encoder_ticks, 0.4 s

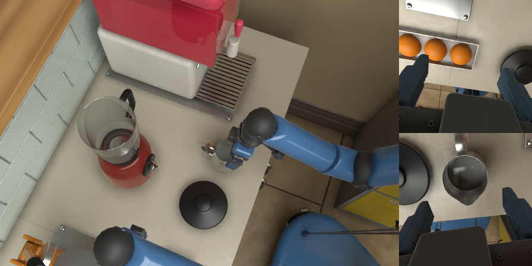R joints -7 16 104 0 -111 4, 546 -160 157, 17 2 -98, 5 -100 -1, 94. L joints 0 49 66 0 -115 0, 682 215 253, 0 0 -100, 0 -100 0, 94. Torso joints 820. Camera 510 218 1288, 13 -32 -94, -93 -37 0
1970,2235,3235,2049,790,2096,94,2048,2608,2797,2048,738,2049,94,820

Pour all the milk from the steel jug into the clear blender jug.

1975,2315,3074,2051,774,2107,94,2048,2609,2794,2048,740,2049,94,820
